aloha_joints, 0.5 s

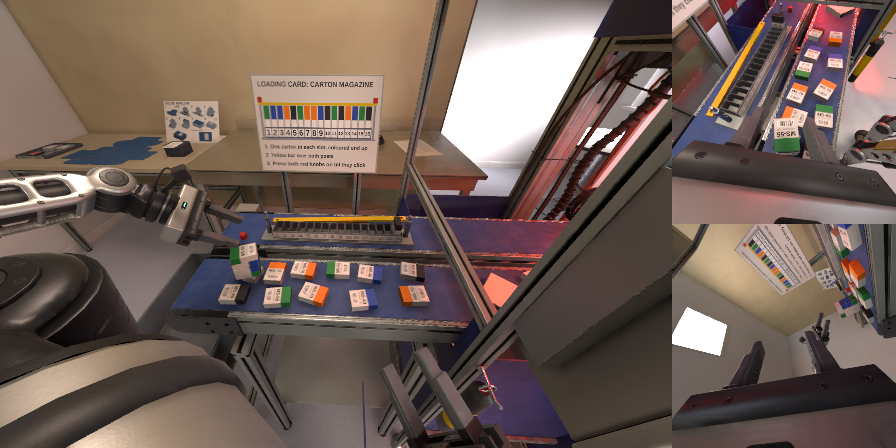R joints 17 45 -83 132 -104 -28 57, 252 44 1054, 47 84 26, -24 40 -88, 57. L joints 81 127 -97 115 138 -48 90, 289 460 1054, 63 -44 -64, -70 -67 -23, 56. Torso joints 487. Base. Head 36 38. Camera 110 51 1373, 64 46 -61, 59 -81 0
[1.421, 2.213, -1.697, 2.004, 2.411, -0.830, 1.569, 0.51, 0.298, 0.781, -1.451, 2.298, -1.814, -0.491, 0.993, 0.52, 0.487, 0.000, 0.000, 0.000, 0.628, 0.662]

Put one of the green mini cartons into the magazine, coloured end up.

[1.389, 2.263, -1.787, 1.923, 2.520, -0.866, 1.662, 0.51, 0.297, 0.781, -1.450, 2.299, -1.813, -0.491, 0.992, 0.52, 0.487, 0.000, 0.000, 0.000, 0.626, 0.662]
